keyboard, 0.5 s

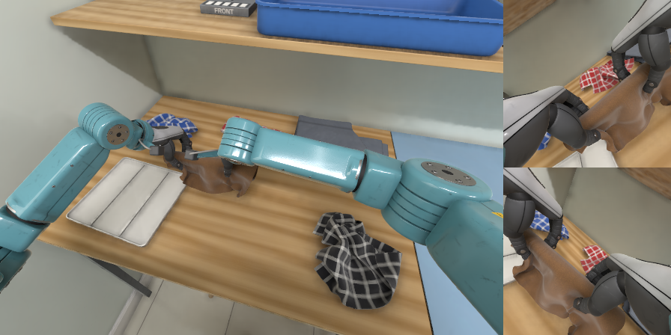R -60 447 394, -17 98 3, 6 -2 100, 24, tips 15 27 125, 21 66 126, 4 65 125. L -183 446 416, 17 98 -3, -30 3 -95, 23, tips 16 -28 125, 21 -66 126, 4 -66 125. Base. Head 9 49. Camera 1324, 0 75 66, 100 0 0

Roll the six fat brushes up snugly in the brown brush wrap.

R> x3 L> x3 B 14 0 0.7
